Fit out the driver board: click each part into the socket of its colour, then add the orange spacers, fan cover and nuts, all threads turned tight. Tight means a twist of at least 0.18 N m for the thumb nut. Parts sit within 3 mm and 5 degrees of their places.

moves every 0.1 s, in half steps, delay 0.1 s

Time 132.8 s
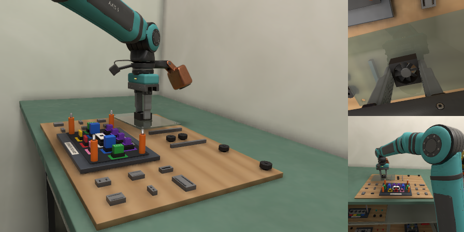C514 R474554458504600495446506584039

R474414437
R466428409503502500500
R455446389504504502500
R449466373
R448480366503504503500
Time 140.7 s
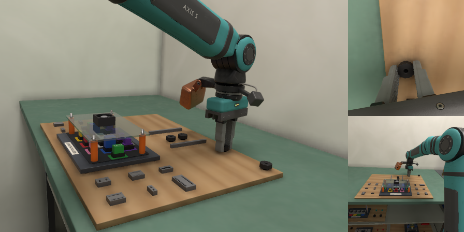C514 R528563415500600500428500431024

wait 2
R500488497
R497478497500498500500
R490466495500494500500
R478458491500484500500
R458452481500470500500
R436448472500452500500
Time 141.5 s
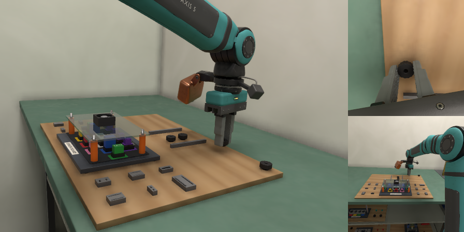C514 R527559414500600500431500427024

R408444462500430500500
R389444456500412500500
R373446451500392500500
R366450446499380501500
R365456445499380501500
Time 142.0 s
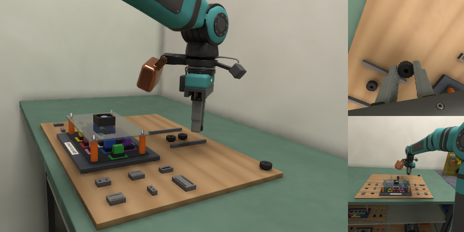C514 R508548407501600500479501402024

R369464446499386501500
R383476453499404501500
R401488460499422501500
R426498470500444500500
R450504478500464500500
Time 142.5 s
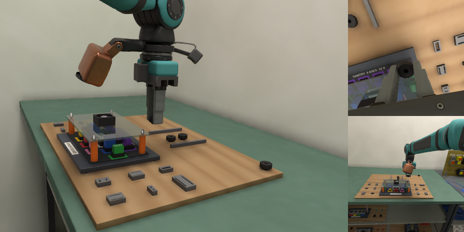C514 R484543398500600500548500412024

R472504488500480500500
hold
R494500497
hold
hold
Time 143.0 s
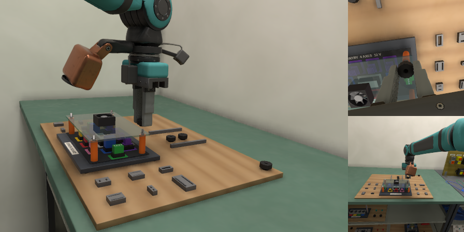C514 R479544396500600500559500419024

hold
R500502497
R500506497
R500510497
R499512499
R499512499
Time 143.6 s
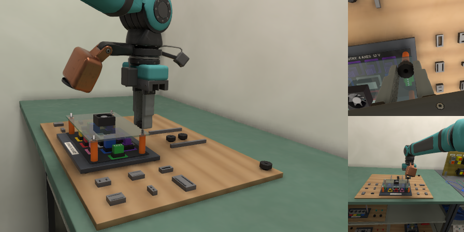C514 R479545396500600500559500419024

R499510499
R499506499
hold
hold
R499500499500544500500
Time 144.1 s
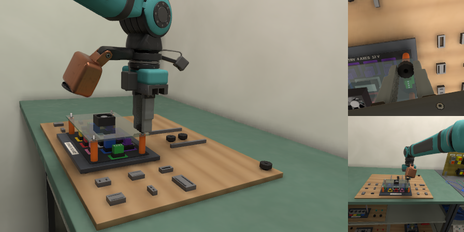C514 R479547396500600500559500419024

R499500499500586500500
R499500499500624500500
R499500499500636500500
R499500499500640500500
R499500499500642500500
